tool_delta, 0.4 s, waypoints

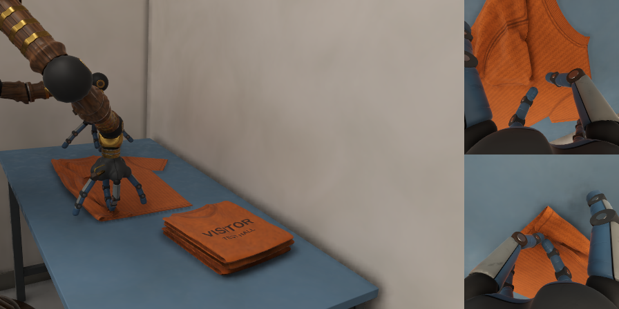R -364 654 1426, 0 100 0, -54 0 84, 0, tips 0 -6 177, 118 0 177, 0 13 177, -116 0 177. L -541 598 1913, 0 100 0, -55 0 83, 30, tips 0 25 179, 145 0 158, 0 -25 179, -146 0 157. Base. Camera 1489, 2 30 96, 100 -7 0

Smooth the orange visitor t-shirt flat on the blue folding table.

R495496487500500499500t500526480i500500500m500463471r500500500 L500500500500500500499t500501500i500500500m500500500r500500500 B500500500
